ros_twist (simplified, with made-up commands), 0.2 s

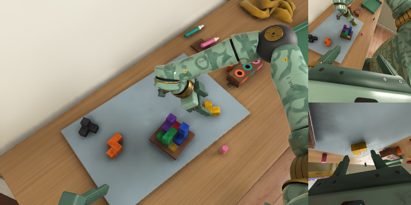R 391 -424 62, -51 -38 -77, 60 -80 0, 65. L 357 20 347, -12 -73 -67, -99 7 11, 110. Base. Camera 266 57 848, 30 -42 -86, -83 -55 -2

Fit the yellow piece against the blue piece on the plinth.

right_twist: {linear: {x: -0.018, y: -0.023, z: -0.076}, angular: {x: -0.01, y: 0.06, z: 0.00}}
right_gripper: {position: 0.065}
left_twist: {linear: {x: 0.000, y: 0.000, z: 0.000}, angular: {x: 0.00, y: 0.00, z: 0.00}}
left_gripper: {position: 0.110}
cmd_vel: {linear: {x: 0.000, y: 0.000}, angular: {z: 0.00}}
